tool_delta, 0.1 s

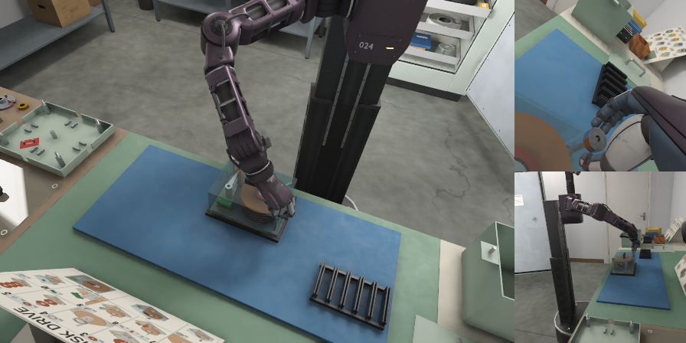R 84 671 477, -1 100 0, 82 1 -57, 30, tips 13 18 104, 20 60 105, 5 60 105, -8 33 55, -18 33 50. Base. Camera 799, 4 74 67, 100 -5 0

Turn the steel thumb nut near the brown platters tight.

R500501501500500500499t500500500i500500500m500500500r500500500l500500500 B500500500
